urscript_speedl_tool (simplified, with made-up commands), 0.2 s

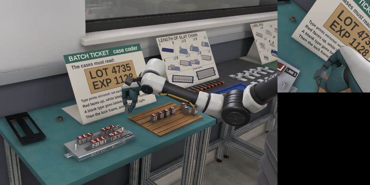R -16 541 1150, -6 100 7, -65 -9 76, 6, tips 16 31 124, 16 60 125, 7 45 63, -10 43 56, -22 42 51. Base. Camera 637, 2 38 92, 100 -5 0

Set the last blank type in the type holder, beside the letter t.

speedl(in_tool([0.234, -0.027, -0.004, -0.06, 0.01, 0.01]), a=5)
rq_move(255)
set_thumb([0.000, 0.000, 0.000])
set_index([0.000, 0.000, 0.000])
set_middle([0.000, 0.000, 0.000])
set_ring([0.000, 0.000, 0.000])
set_little([0.000, 0.000, 0.000])
set_base([0.000, 0.000, 0.00])
